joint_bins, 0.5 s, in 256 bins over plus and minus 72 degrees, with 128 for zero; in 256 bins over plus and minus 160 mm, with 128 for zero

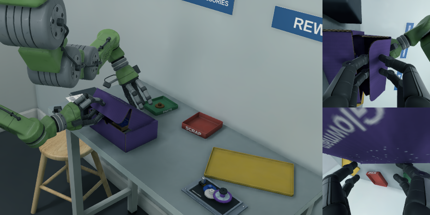R joints -40 35 24 29 102 125 101, 558 29 905, 19 -55 -81, 35 81 -47, 88, tips 18 -51 146, 18 53 146, -18 51 146, -18 -51 147. L joints -57 -33 7 97 56 72 93, 413 81 922, 100 3 5, -5 0 100, 4, tips 18 12 142, 18 -8 144, -18 -8 144, -18 14 141. Torso joints 763. Base. Camera -231 -930 1581, 59 64 -48, 75 -66 5

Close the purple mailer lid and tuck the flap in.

128 129 127 128 128 127 129 147 128 128 128 128 126 129 128 128 128 128 128 128 130 117 139 144 169 120 96 17 128 133 129 128 123 130 128 121 130 128 135 130 128 128 128 128
